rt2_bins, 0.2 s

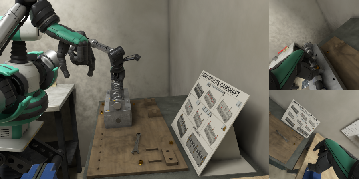R 347 -346 1215, 0 0 -100, 100 1 0, 30, tips 15 16 125, 15 78 126, 6 44 74, -10 40 66, -22 39 59. L 461 280 1012, 0 5 -100, -1 -100 -5, 7, tips 15 -31 124, 15 -63 125, 6 -43 74, -10 -40 65, -21 -39 60. Base. Camera 466 -1036 1341, 5 97 -26, 100 -6 -5

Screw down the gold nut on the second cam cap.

0 128 128 128 128 128 128 174 128 128 128 128 128 128 128 128 128 128 128 128 128 128 128 128 128 128 128 128 128 253 128 124 128 128 131 128 128 128 128 128 128 128 128 128 128 128 128 128
